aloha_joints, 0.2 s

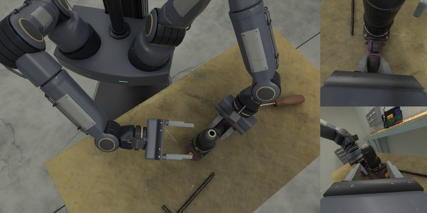R joints -33 66 6 81 94 50 56, 411 329 131, -14 99 -10, 95 11 -29, 77. L joints 15 10 -39 112 31 50 65, 343 426 54, 36 -31 -88, -64 -77 0, 36. Torso joints 436. Camera 580 270 787, -37 -5 -93, -18 98 1
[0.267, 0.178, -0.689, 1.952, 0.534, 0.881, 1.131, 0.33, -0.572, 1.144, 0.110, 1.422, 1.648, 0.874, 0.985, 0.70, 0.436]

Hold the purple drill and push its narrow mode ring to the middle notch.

[0.249, 0.174, -0.689, 1.954, 0.514, 0.869, 1.167, 0.56, -0.573, 1.144, 0.110, 1.422, 1.647, 0.874, 0.986, 0.70, 0.435]
